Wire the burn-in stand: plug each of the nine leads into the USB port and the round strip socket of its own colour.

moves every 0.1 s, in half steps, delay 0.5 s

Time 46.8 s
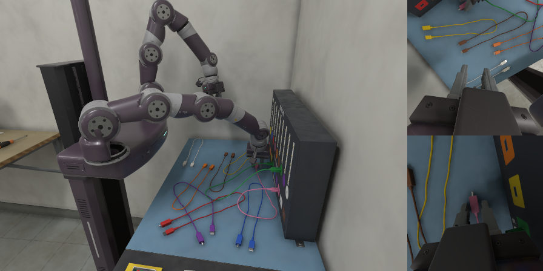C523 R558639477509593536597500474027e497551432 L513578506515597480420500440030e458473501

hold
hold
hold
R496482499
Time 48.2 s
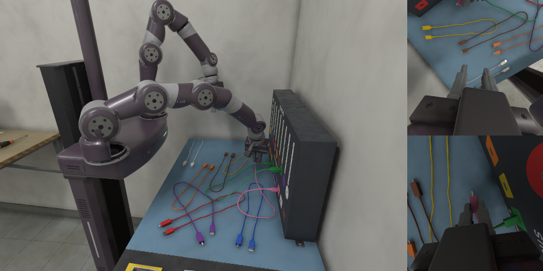C523 R558631477517593534590500456015e495539433 L513578506515597480420500440030e458473501

R493468484500536500500
R493468482500536500500
R495470483500538502500
R495468485500538502500
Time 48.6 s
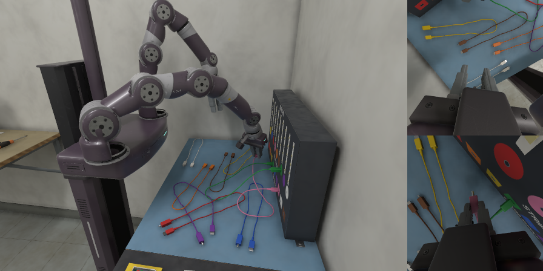C523 R557623475525593528574500432015e492529434 L513578506515597480420500440030e458473501

R495468485500538500500
R493470482500538500500
R495468483500538500500
R495468483500538502500
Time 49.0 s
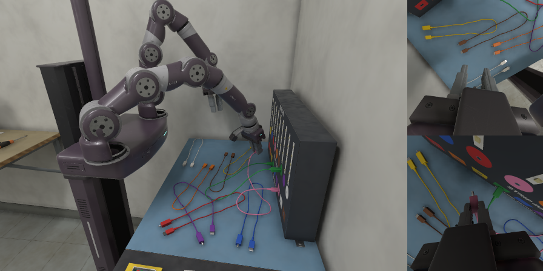C523 R556617472532593520552500414015e488521434 L513578506515597480420500440030e458473501

R497472485500538502500
R506484487500534500500
R516496491500528500500
R516504493500524500500
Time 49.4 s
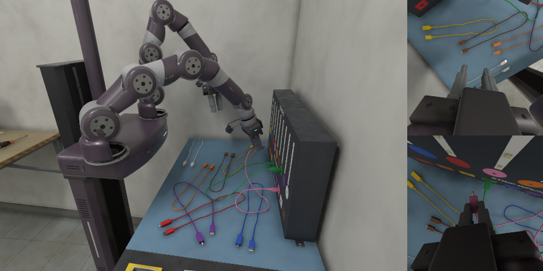C523 R555610469535593510525501403015e485516435 L513578506515597480420500440030e458473501

R513504496500518500500
R511504498500512500500
R507504497
R503502496500502498500
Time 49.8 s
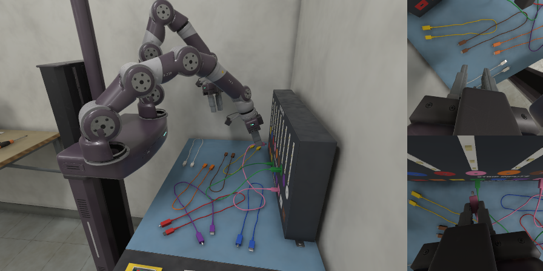C523 R556605466536593499495501400015e484515436 L513578506515597480420500440030e458473501

hold
hold
hold
R504498499
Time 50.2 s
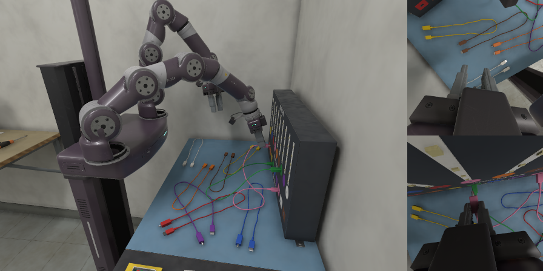C523 R560607465535594494483500401015e486519437 L513578506515597480420500440030e458473501

R508498499500498502500
R513498498
R515498497
R515498495500500498500
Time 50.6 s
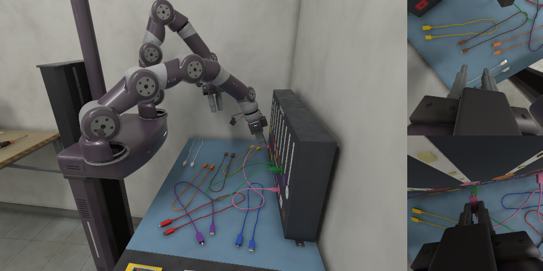C523 R560607465536593494482500402015e486519437 L513578506515597480420500440030e458473501

R513498494
R517494495499500496500
R526494492499500492500
R532492491500500490500
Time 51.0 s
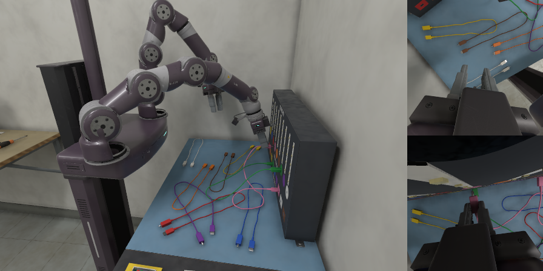C523 R563607465534594494483500401015e488522437 L513578506515597480420500440030e458473501

R538492491500502490500
R536490492500502490500
R528490493
R519492495501500494500
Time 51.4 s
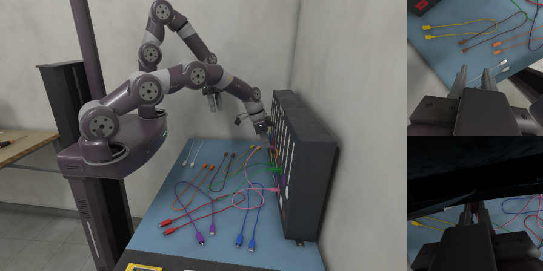C523 R565607464535594493483499401015e489525437 L513577506515597480420500440030e458473501

R507494497500500498500
R503496496500500498500
R500496498500500498500
R501496496
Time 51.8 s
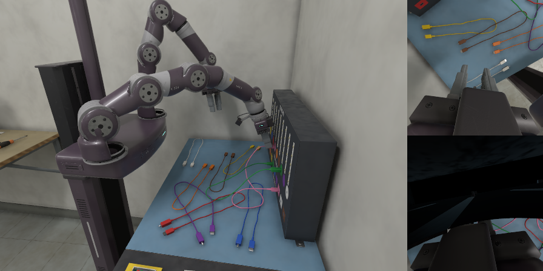C523 R566607464535593493483499401015e490527437 L512577506515597480420500440030e458473501

hold
hold
R501496496500500500511
hold
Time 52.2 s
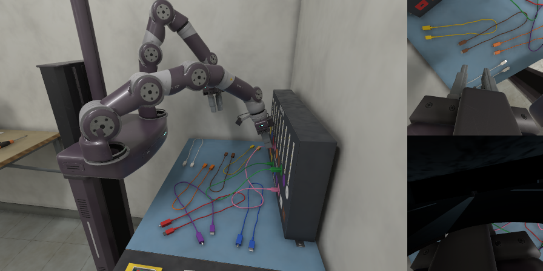C523 R566607464535594494483500401015e490525437 L513578506515597480420500440030e458473501

hold
R496498499500500498500
R490490500
R484474501500502500500
R464460500500510500500
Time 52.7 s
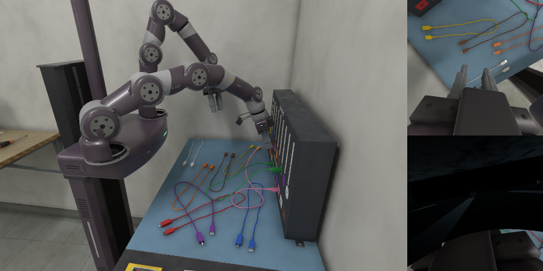C523 R566607464535594494483500401026e490525437 L513578506515597480420500440030e458473501

R436458495500524500500
R415470487500532500500
R402490479500536500500
R402506466500538500500
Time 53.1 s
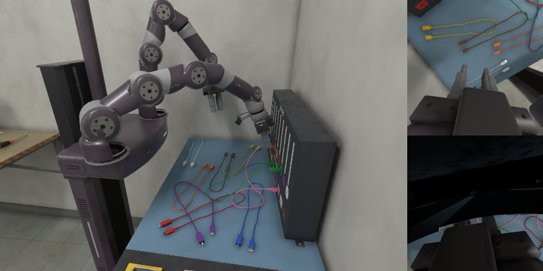C523 R565606464535593494483500401026e489524437 L513578506515597480420500440030e458473501

R408516445500540502500
R421522429500538502500
R434524417498538502500
R443526409498540502500
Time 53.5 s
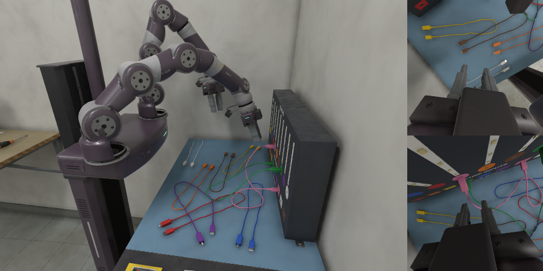C523 R551598463534593488465500406026e481511437 L513578506514597480420500440030e458473501

R448526405500540500500
R452526404500538500500
R456526403498538502500
R459526399498538502500
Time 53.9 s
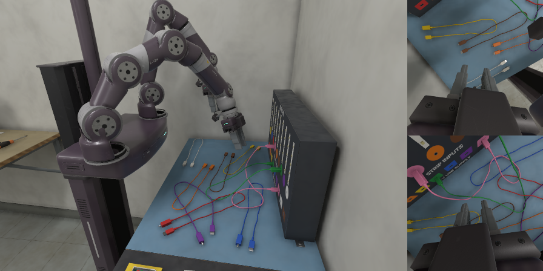C523 R533602450530593479440501420026e473502434 L513578506514597480420500440030e458473501

R461526400498538500500e511500461
R461526400498538500500e513504460
R461528402498538500500e514508458
R460528406498538500500
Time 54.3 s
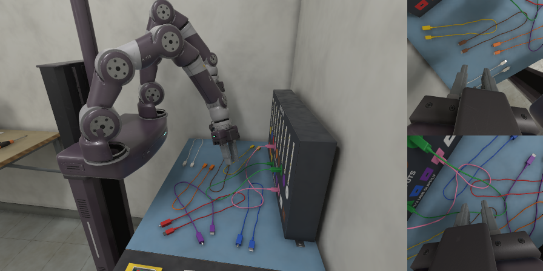C523 R521609427521593470417500444026e471499425 L513578506515597480420500440030e458473501

R458530405498538500500
R459534413498536500500
R460538430500532500500
R466540449498526500500
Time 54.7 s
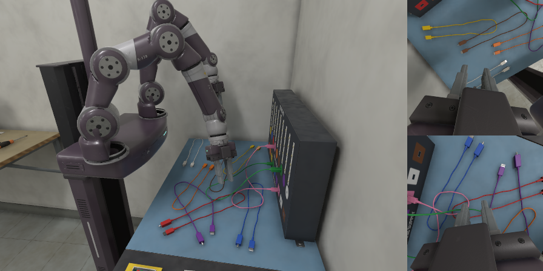C523 R514614408512593465406500466026e473499419 L513578506515597480420500440030e458473501

R477542469498520500500
R488536486498514500500
R495526495500508500500
R498514500500504498500
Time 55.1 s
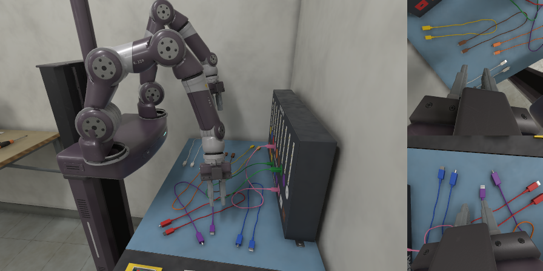C523 R505622389502593463400500493026e476503408 L513578506515597480420500440030e458473501

R498504500
hold
hold
hold
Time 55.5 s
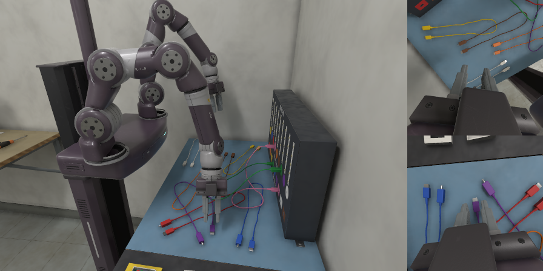C523 R501631384497593463400499507026e480511404 L513578506515597480420500440030e458473501

hold
hold
hold
R500500500
hold
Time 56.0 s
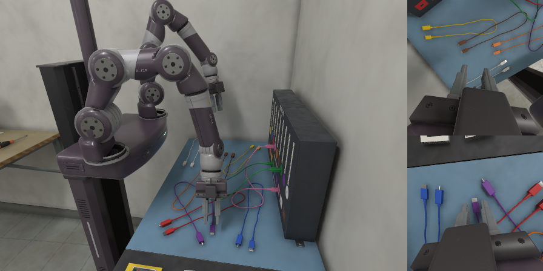C523 R501631384497593463400500508026e480512404 L513578506515597480420500440030e458473501

R498498500
hold
R498500502
R499506508
R501514514
R500522510
R497524504
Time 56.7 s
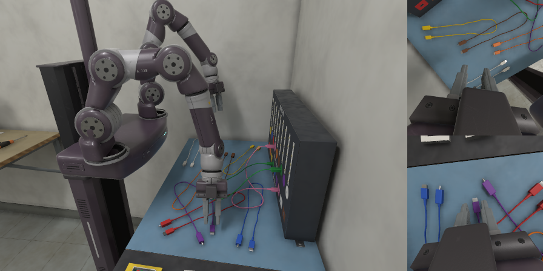C523 R501631384497593463400500508026e480512404 L513578506515597480420500440030e458473501

R500520500
R498516500
R498512500
R498508500
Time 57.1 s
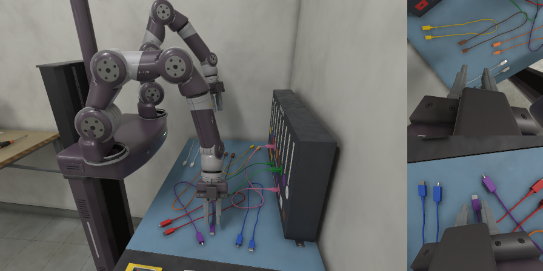C523 R502634386497593463400500508026e480514405 L513578506515597480420500440030e458473501

hold
R498504500
R498504500500500500474
hold
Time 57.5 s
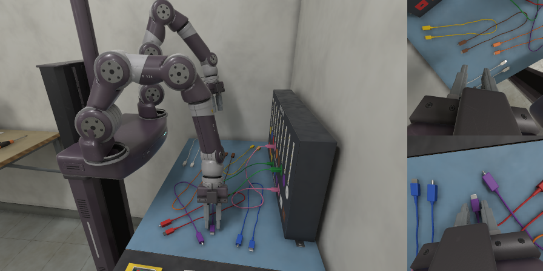C523 R502638386497593463400500508026e482518406 L513578506515597480420500440030e458473501

hold
hold
hold
hold
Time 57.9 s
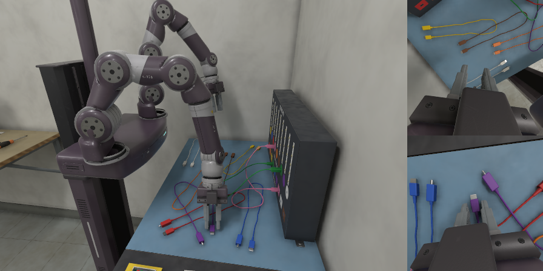C523 R501639386497593462400500508023e482519406 L513578506515597480420500440030e458473501

R500484498500498500500
R502462500500494500500
R503434509500484500500
R505414519500472500500
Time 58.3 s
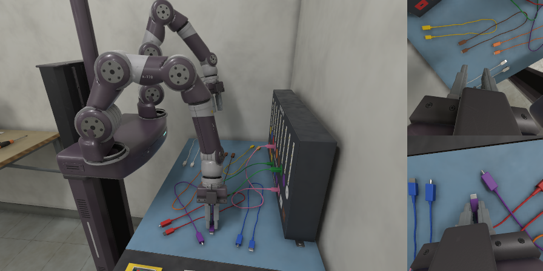C523 R501639386497593462400500508015e482519406 L513578506515597480420500440030e458473501

R509404530500466500500
R513404539500464502500e460424517 Le500502500
R519408544500464502500
R524410547500464502500
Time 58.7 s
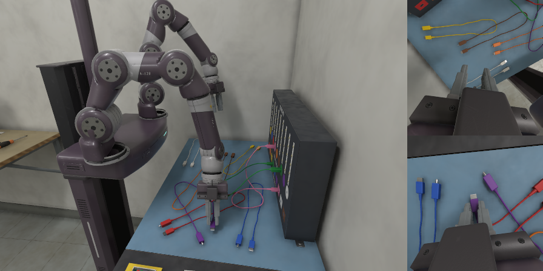C523 R502633386498593462400500504015e481515406 L513578506514597480420500440030e458473501

R533418553500462502500
R546428559500462502500
R560444563500462500500
R572460564502462500500
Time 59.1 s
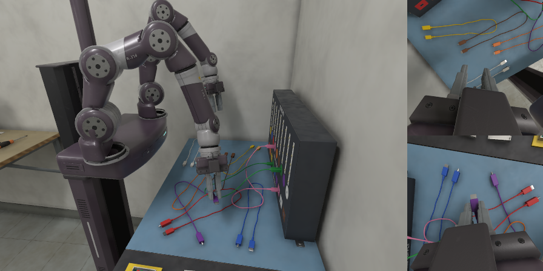C523 R505612394509593463403500478015e471498409 L513578506514597480420500440030e458473501

R578478563502462500500
R583494561500464498500
R584508562500462498500
R581524559502462498500
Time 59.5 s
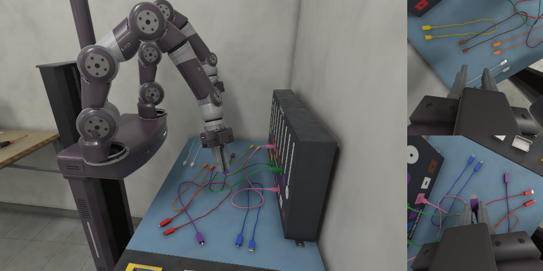C523 R514596406518592467413499451015e463488412 L513578506515597480420500440030e458473501

R572546551502462498500
R557564543501462496500
R543582534501462496500
R528592523500462498500
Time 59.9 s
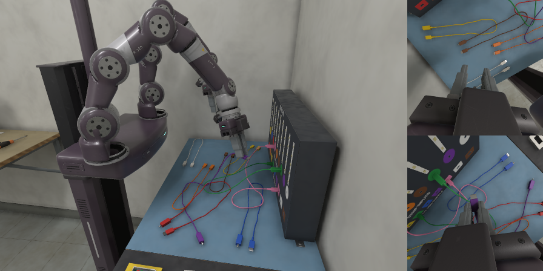C523 R532592420526593473430499429015e468490417 L513578506515597481420500440030e458473501

R522586514502466498500
R519576509502470498500
R522558504500476498500
R524542500500482498500
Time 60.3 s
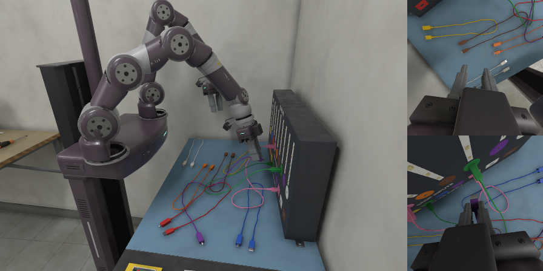C523 R547604431533593482453499412015e479501422 L513578506515597480420500440030e458473501

R519524497500490498500
R513512494500494498500
R507504495
hold
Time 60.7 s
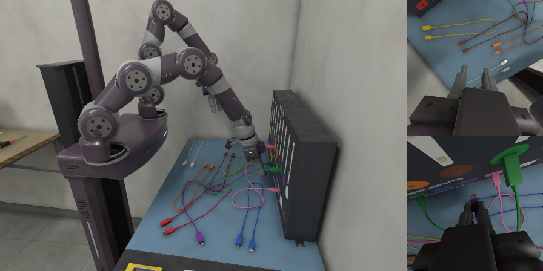C523 R552623435536593491476499403015e487514424 L513578506515597480420500440030e458473501

hold
hold
hold
R500498500502500502500
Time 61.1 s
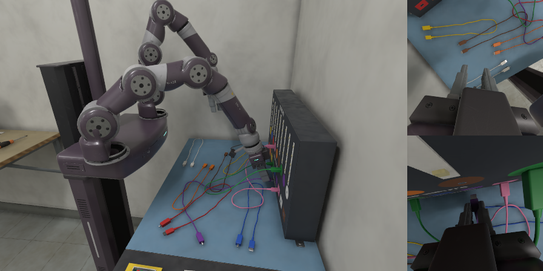C523 R557628434538592494484500401015e491521424 L513578506515597480420500440030e458473501

R504498499501500504500
R509498497502500502500
R509498497
R511496496
R511496496
R515496495498500498500
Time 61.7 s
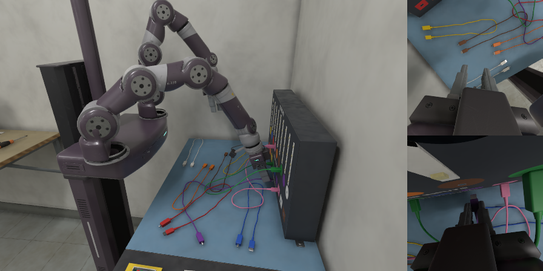C523 R557628434537593494484500401015e492521423 L513578506515597480420500440030e458473501

R521494494499500494500
R530494493499500492500
R534492492498500489500
R532492491
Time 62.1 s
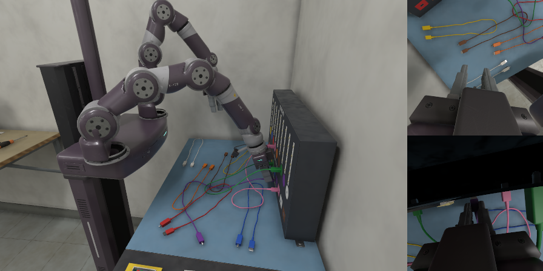C523 R560628434536593494484500401015e493523423 L513578506515597480420500440030e458473501

R525490494
R515492495501500496500
R505496497502500498500
R500496498500500500500
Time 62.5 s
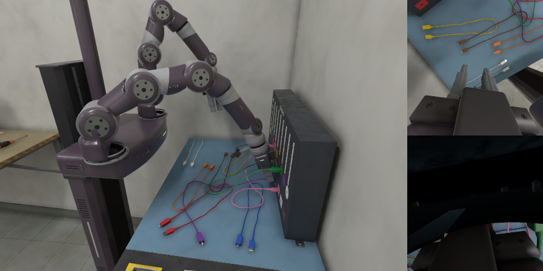C523 R562628433537593494484500401015e494524422 L512577506515597480420500440030e458473501

R496496497
R496498497
hold
hold
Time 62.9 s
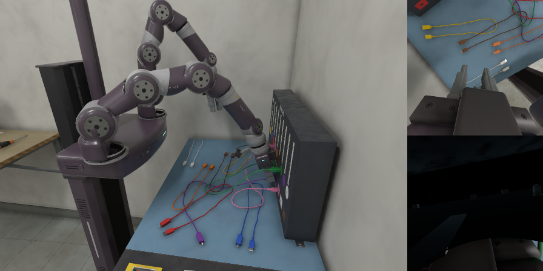C523 R562628433536593494484500401015e494524422 L513578506515597480420500440030e458473501

hold
R496498497500502500511
hold
R496496499500500500500
